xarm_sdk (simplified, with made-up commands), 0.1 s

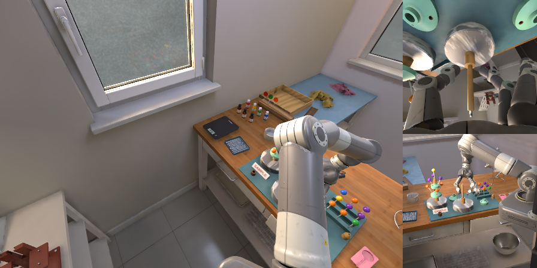R 588 -70 127, -18 44 -88, -95 -31 4, 42, tips 0 -34 176, 30 112 167, 0 31 178, -30 113 166. Base. Camera 15 188 871, 66 28 -70, 39 -92 0
arm.set_servo_cartesian([588.2, -69.5, 127.3, 177.2, 28.3, -73.4])
arm.set_gripper_position(233)
arm.move_thumb(0.0, -34.2, 175.9)
arm.move_index(30.3, 112.0, 167.3)
arm.move_middle(0.0, 30.9, 178.3)
arm.move_ring(-30.3, 113.1, 166.4)
base.move(0.0, 0.0, 0.0)

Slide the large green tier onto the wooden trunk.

arm.set_servo_cartesian([603.0, -77.6, 138.2, 180.4, 24.8, -66.0])
arm.set_gripper_position(186)
arm.move_thumb(0.0, -29.7, 175.4)
arm.move_index(30.3, 123.9, 157.3)
arm.move_middle(0.0, 25.4, 177.3)
arm.move_ring(-30.3, 124.4, 157.4)
